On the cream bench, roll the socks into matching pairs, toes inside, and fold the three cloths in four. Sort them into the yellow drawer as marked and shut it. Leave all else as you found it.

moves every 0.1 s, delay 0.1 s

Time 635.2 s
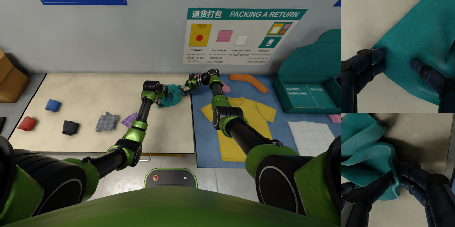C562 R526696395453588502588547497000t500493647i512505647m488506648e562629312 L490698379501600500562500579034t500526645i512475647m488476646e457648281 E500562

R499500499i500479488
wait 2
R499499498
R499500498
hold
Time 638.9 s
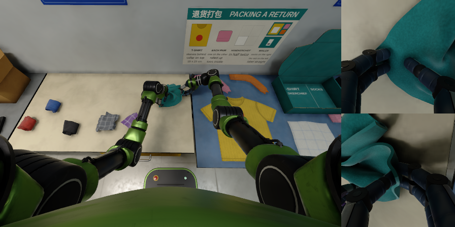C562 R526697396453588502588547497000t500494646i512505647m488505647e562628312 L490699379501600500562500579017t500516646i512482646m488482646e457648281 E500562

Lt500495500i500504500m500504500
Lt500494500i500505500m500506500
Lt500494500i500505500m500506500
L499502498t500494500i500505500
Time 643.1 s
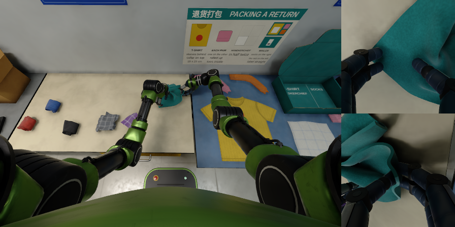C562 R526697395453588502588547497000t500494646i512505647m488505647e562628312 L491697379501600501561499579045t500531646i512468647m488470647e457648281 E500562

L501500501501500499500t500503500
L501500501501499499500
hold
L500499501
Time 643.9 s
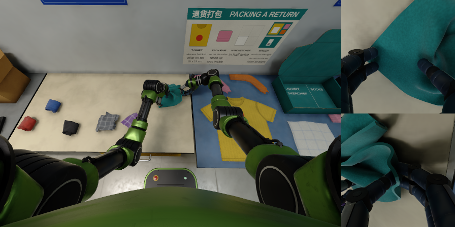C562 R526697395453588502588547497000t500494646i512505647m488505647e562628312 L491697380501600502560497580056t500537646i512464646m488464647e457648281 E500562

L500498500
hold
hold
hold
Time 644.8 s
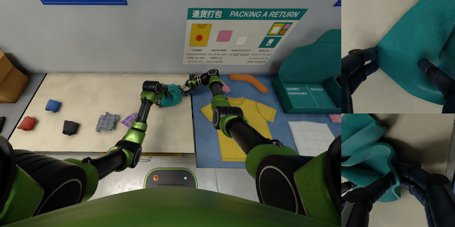C562 R526697395453588502588547497000t500494646i512505647m488505647e562628312 L490697378501600503560497580056t500537646i512464646m488464647e456649279 E500562

L496509492
L498508495500499500500
hold
L499502498
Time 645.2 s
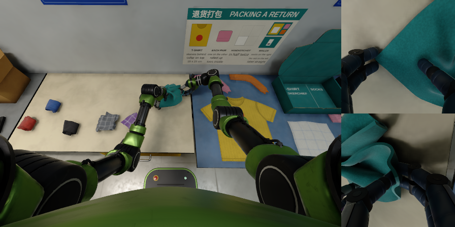C562 R526697396453588502588547497000t500494646i512505647m488505647e562628312 L488699376501600503560497580056t500537646i512464646m488464647e455650276 E500562

hold
hold
Lm500499500
L500503498
hold
Lt500499500m500498501
L500504498
Li500500501
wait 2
Lt500495500i500505500m500504500
L499504498m500505500
Lt500495500
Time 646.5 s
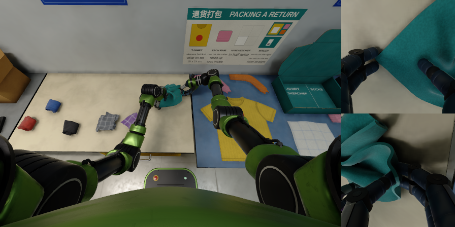C562 R526697396453588502588547497000t500494646i512505647m488505647e562628312 L488699376501600503560497580055t500537646i512464647m488465646e455650277 E500562

Lt500495500i500505500m500505500
L500503499t500495500i500505500m500505500
Lt500495500i500505500
Lt500495500i500505500m500505500
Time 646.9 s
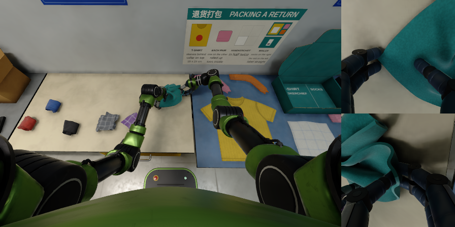C562 R526697396453588502588547497000t500494646i512505647m488505647e562628312 L488699376501600503560497580045t500531646i512469647m488469646e455650277 E500562

Lt500495500i500505500m500505500
L500504498t500495500i500505500
Lt500495500i500505500m500505500
Lt500495500i500505500m500504500
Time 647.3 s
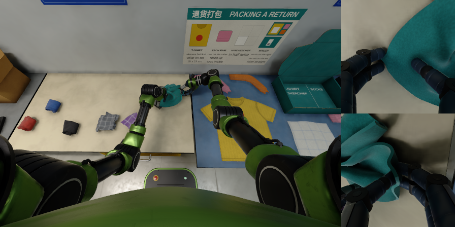C562 R526697396453588502588547497000t500494646i512505647m488505647e562628312 L488699376502600503560496580036t500527646i512474646m488473646e455650276 E500562

Lt500495500i500505500m500504500
Lt500495500i500505500m500504500
Lt500495500i500505500m500504500
L499504497t500495500i500505500m500504500
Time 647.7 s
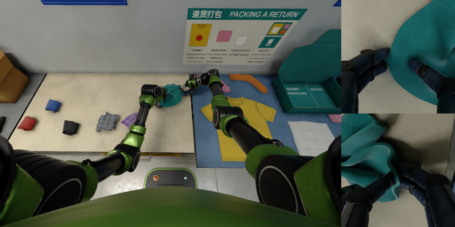C562 R526697396453588502588547497000t500494646i512505647m488505647e562628312 L488699376502600503560496580027t500523645i512479647m488478646e455650276 E500562

Lt500501500i500505500m500504500
Lt500501500i500505500m500504500
Li500505500m500504500
L499505498i500505500m500504500
Li500505500m500504500
Li500505500m500504500
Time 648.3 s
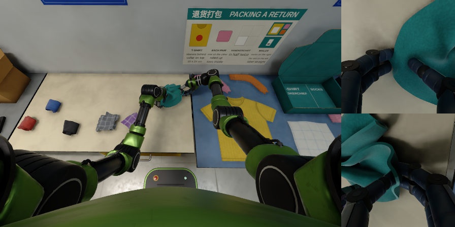C562 R526697396453588502588547497000t500494646i512505647m488505647e562628312 L488700376502600503560496580020t500523645i512486647m488485646e455650276 E500562

L499504498i500505500m500505500
Li500506500m500505500
Li500506500m500505500
L500504499i500506500m500505500
Li500506499m500505500
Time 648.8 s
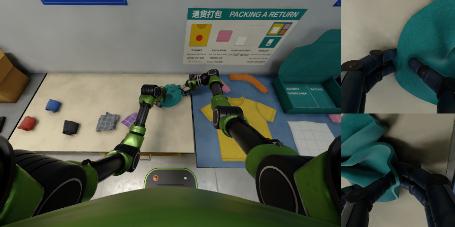C562 R526697396453588502588547497000t500494646i512505647m488505647e562628312 L488699376502600503560496580016t500523645i512490647m488489647e455650276 E500562

Li500507499m500505500
Lm500506499
Li500506499m500506499
Li500506499m500506499
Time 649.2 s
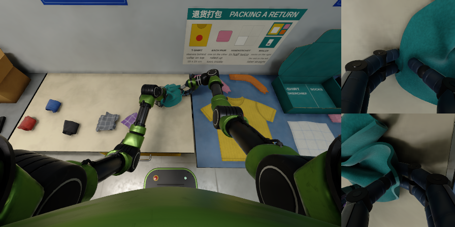C562 R526697396453588502588547497000t500494646i512505647m488505647e562628312 L488699376502600503560496580012t500523645i512494647m488494647e455650277 E500562

Lt500494499i500506498m500504498
Lt500483494i500514493m500512494
L500503498t500473488i500521488m500519489
L499503498t500472486i500522487m500520488
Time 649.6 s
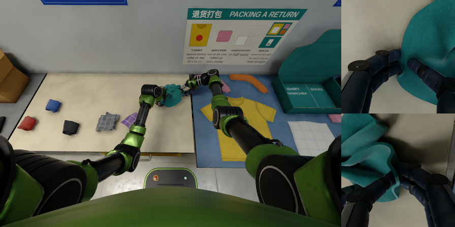C562 R526697396453588502588547497000t500494646i512505647m488505647e562628312 L488700376502600503560496580006t500521645i512497647m488498646e455650276 E500562

L499503498t500476488i500519489
Lt500482491
L500502498m500515491
L500503499
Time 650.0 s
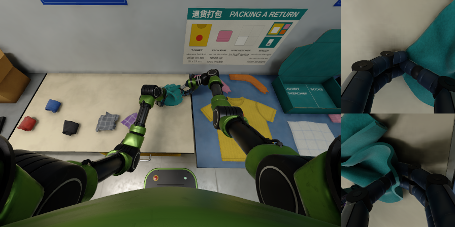C562 R526697396453588502588547497000t500494646i512505647m488505647e562628312 L488700376502600503560497580000t500511641i512504643m488503643e455650276 E500562

hold
L500504499
hold
hold
hold
L499503498
hold
hold
L500504498
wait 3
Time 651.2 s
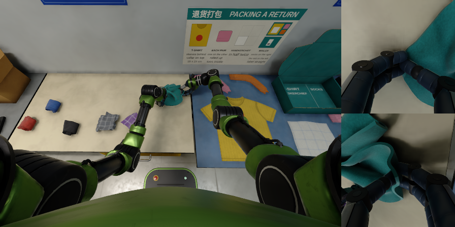C562 R526697396453588502588547497000t500494646i512505647m488505647e562628312 L488700376502600503560496580000t500511641i512504643m488503643e455650276 E500562

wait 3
L499503498
hold
hold
L500496499i500515491
L500489499t500491496i500503497m500503497
L501488501t500509502i500482502m500482502
L501492501499500501500t500522504i500467503m500468503
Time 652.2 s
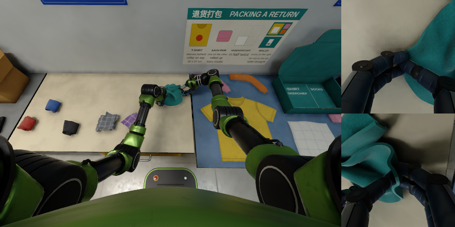C562 R526697396453588502588547497000t500494646i512505647m488505647e562628312 L488698376502600503560497580000t500510641i512503643m488503643e455650276 E500562

L502496501t500524505i500471504
L502498502499500501500i500476502m500476502
L502499502499500501500
L501500502498500501500
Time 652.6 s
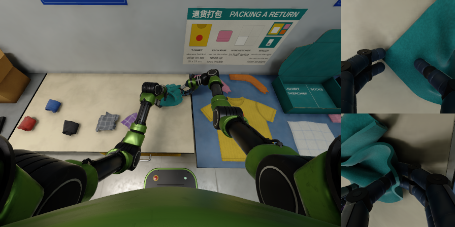C562 R526697396453588502588547497000t500494646i512505647m488505647e562628312 L489697377500600502560498580044t500533646i512472647m488472646e456650278 E500562

L501500501
L501499501
L501499501499501500500
L501499501499501501500
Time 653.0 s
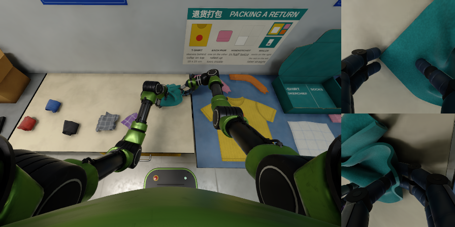C562 R526697395453588502588547497000t500494646i512505647m488505647e562628312 L489697377500600500560500580049t500534646i512468647m488468647e457649279 E500562

L501499502499500501500
L502500502499500501500
hold
L502499501499500501500
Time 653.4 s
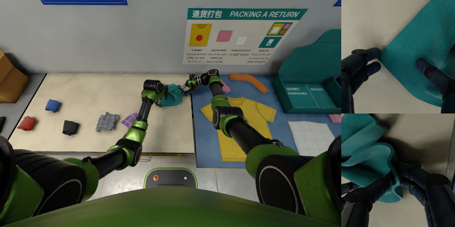C562 R526697395453588502588547497000t500494646i512505647m488505647e562628312 L490697378499600498560502580049t500534646i512467647m488468647e457648281 E500562

L502498502498500501500
L502498502
hold
L500499500
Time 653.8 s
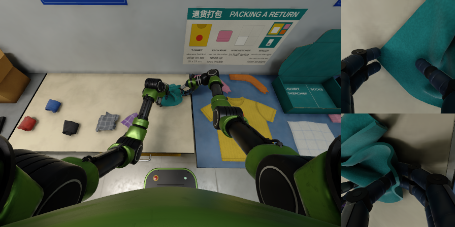C562 R526697395453588502588547497000t500494646i512505647m488505647e562628312 L491697379498600496560504580049t500534646i512467647m488468647e458647283 E500562

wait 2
L500500499
hold
L503501501
L506503503
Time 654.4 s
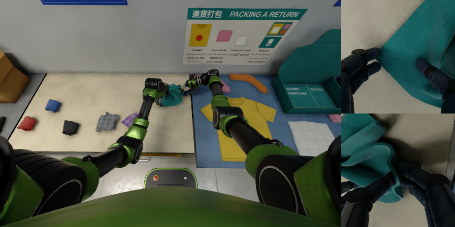C562 R526697395453588502588547497000t500494646i512505647m488505647e562628312 L491697379498600496560504580049t500534646i512467647m488468647e458647284 E500562

L506506503
L505507503
L503505501
hold
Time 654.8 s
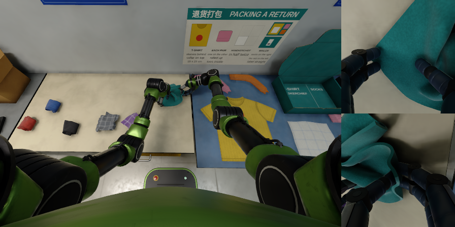C562 R526697395453588502588547497000t500494646i512505647m488505647e562628312 L493699381498600496560504580048t500533645i512467647m488467647e459646285 E500562

Lt500502500
hold
Lt500503500
L499503498
hold
L499503498t500503501
L499504498t500504501
Li500499500
hold
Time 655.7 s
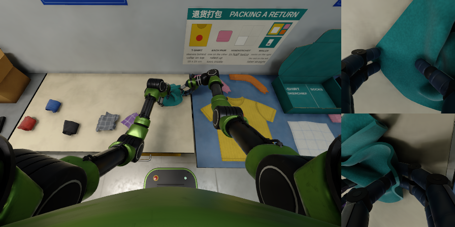C562 R526697396453588502588547497000t500494646i512505647m488505647e562628312 L493699381498600497560504580048t500533645i512467647m488467647e459646286 E500562

Lt500504502
hold
Lt500505502
L499505498
hold
Lt500506501
Lt500498500i500504500m500504500
Lt500488500i500512500m500512500
Lt500488500i500512500
L499504498t500488500i500512500m500512500
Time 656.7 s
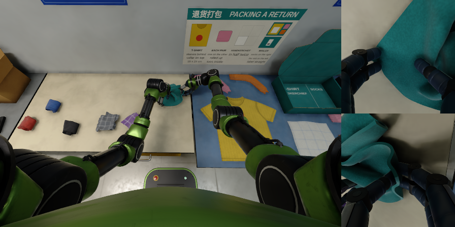C562 R526697396453588502588547497000t500494646i512505647m488505647e562628312 L493699381498600498560503580043t500531646i512470647m488471647e459646286 E500562

Lt500494498i500505499m500505499
L499505497t500483494i500514496m500514496
Lt500474488i500521492m500521492
Lt500475488i500521492m500521492
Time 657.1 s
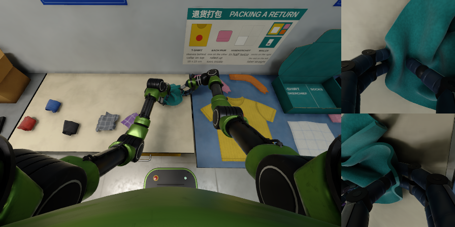C562 R526697396453588502588547497000t500494646i512505647m488505647e562628312 L493699381498600497560504580018t500517644i512482646m488482646e459646285 E500562

L499502498t500486493i500513495m500513495
L499502498t500492497i500509498m500508498
L499503498t500497500i500504500m500503500
L499504498t500500502i500501501m500501501
Lt500501502i500500501m500499501
Lt500503502i500499501m500499501
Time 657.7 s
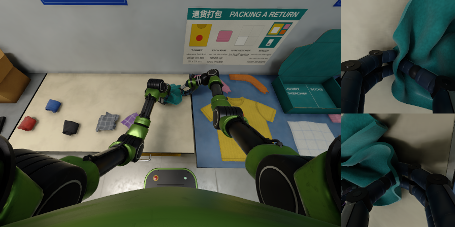C562 R526697396453588502588547497000t500494646i512505647m488505647e562628312 L493700381498600497560504580001t500508641i512490644m488491644e459646286 E500562

Lt500503502i500499501m500498501
Lt500504502i500498501
Lt500504503m500497502
Lt500505503i500497502
hold
hold
L499505498
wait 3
L498504498
hold
hold
Lt500502501i500500501m500500501
Lt500493497i500507498m500507498
Lt500484492i500514494m500514494
Lt500477487i500520491m500520491
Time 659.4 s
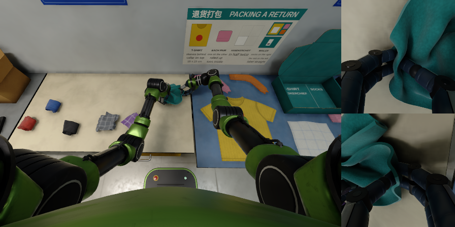C562 R526697396453588502588547497000t500494646i512505647m488505647e562628312 L493699381498600497560504580003t500510643i512489645m488490646e459646286 E500562

L499503498m500518491
hold
hold
L499503498
hold
L499504498
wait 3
L499503498
hold
hold
R500494498500502499500t500531480i500477487m500477486 L498499498
R500488496500504498500m500476486 L497494498
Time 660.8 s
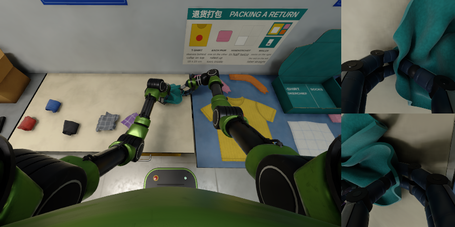C562 R526697396453588502588547497000t500494646i512505647m488505647e562628312 L493700381498600497560504580000t500507642i512492644m488493644e459646286 E500562

R500481494500506496500 L495486498501501500500
R500475492500508494500 L494478498502501500500
R500471491500510493500 L494474498503502500500
R500470491501510494500 L494473499503502500500
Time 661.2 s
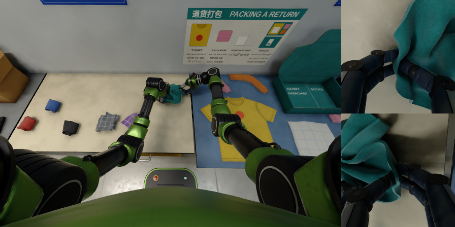C562 R526691394457590504590543492000t500494646i512505647m488505647e561635304 L492696380497600497561504579000t500507642i512492645m488493644e459646284 E500562

R500470491501510494500 L495473500
R499470492501510494500 L495474500502501500500
R499470491500511494500 L494473501502502501500
R499471491499512494500 L494473500502502501500
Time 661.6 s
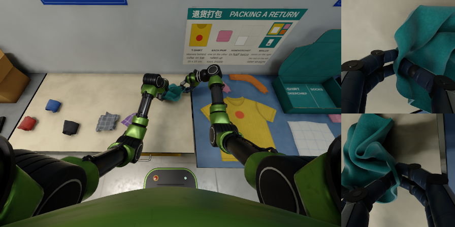C562 R527681392465593510591536481000t500494646i512504647m488505647e560641296 L490687381497600501562501578000t500507642i512492645m488493644e458647284 E500562

R500471490499512494500 L494472501502503501500
R499471490499512494500 L494473501502503500500
R499471490499512494500 L494473501502503500500
R499471490499512493500 L494473501502503500500
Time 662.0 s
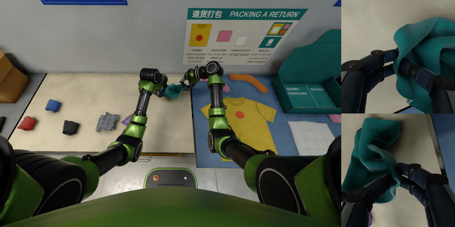C562 R527671389474596514590529467000t500494646i512504647m488505647e558644291 L488677381497600503565500576000t500507642i512492645m488493644e458646286 E500562

R499471490499512493500 L494473501502503501500
R499471490499512494500 L494473501502503501500
R499471490499513494500t500531480 L494472501502503501500
R499471491499512494500 L495471501
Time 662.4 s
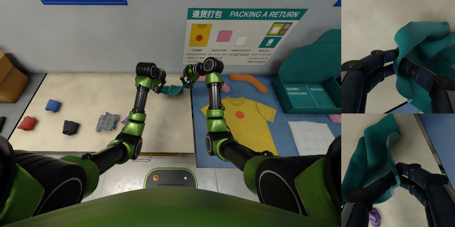C562 R527661386484597516586522454000t500494646i512504647m488505647e556645289 L486668382496600506568498574000t500507642i512492645m488493644e458645288 E500562

R499471491499512494500 L496471500502502500500
R499470492499511495500 L496472500501502500500
R499470493498511496500 L497471499501502500500
R498470493498511497500 L497470499501502500500
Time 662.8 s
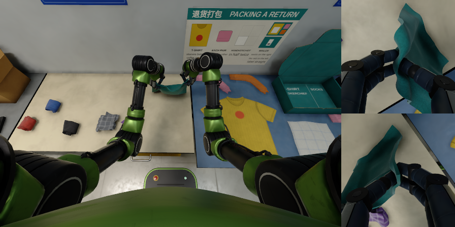C562 R527651383493598516579515441000t500494646i512504647m488505647e553644290 L484658383496600508570497572000t500507642i512492645m488493644e458644291 E500562

R498470494498511497500 L497471499
R499471494498511496500 L497471500501501500500
R499475494498509497500 L498475499501501500500
R499481495498507497500 L498481499
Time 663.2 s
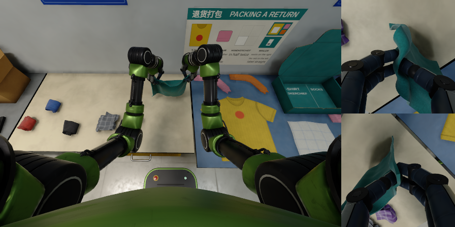C562 R526640381499599515571511431000t500494646i512504647m488505647e550642294 L483648383496599510571496570000t500507642i512492645m488493644e458641295 E500562

R500488497 L499488499
R500494498500502499500
hold
hold
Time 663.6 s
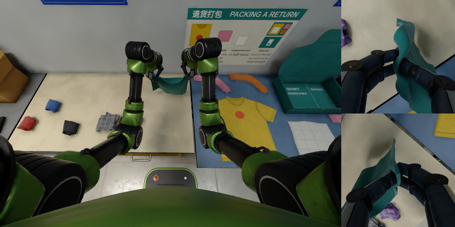C562 R526636380502599513567508426000t500495646i512504647m488505647e549640297 L483643383496599510571495570000t500507642i512492645m488493644e458640297 E500562

hold
hold
hold
hold
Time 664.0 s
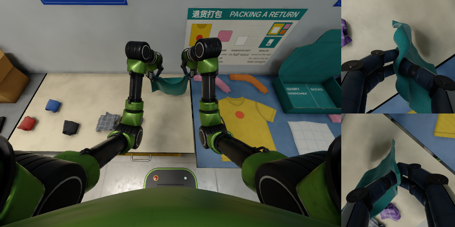C562 R526635380502599513567508426000t500495646i512504647m488505647e549640297 L483643383496599510571495570000t500507642i512492645m488493644e458640297 E500562

hold
hold
hold
hold
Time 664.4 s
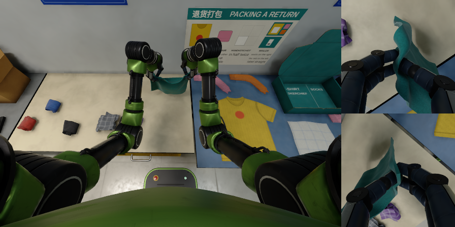C562 R526636380502599513567508426000t500495646i512504647m488505647e549640297 L483643383496599510571495570000t500507642i512492645m488493644e458640297 E500562

hold
hold
hold
hold
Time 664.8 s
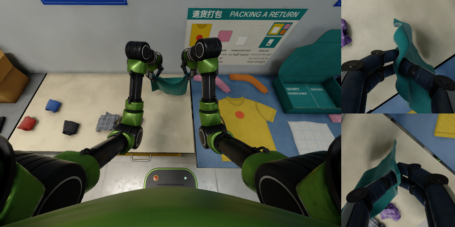C562 R526636380502599513567508426000t500495646i512504647m488505647e549640297 L483643383496599510571495570000t500507642i512492645m488493644e458640297 E500562

hold
hold
hold
hold
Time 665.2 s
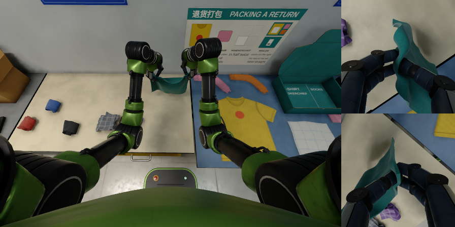C562 R526636380502599513567508426000t500495646i512504647m488505647e549640297 L483643383496599510571495570000t500507642i512492645m488493644e458640297 E500562

hold
hold
hold
hold
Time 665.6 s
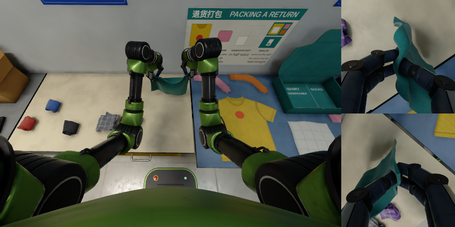C562 R526636380502599513567508426000t500495646i512504647m488505647e549640297 L483643383496599510571495570000t500507642i512492645m488493644e458640297 E500562

hold
hold
hold
hold
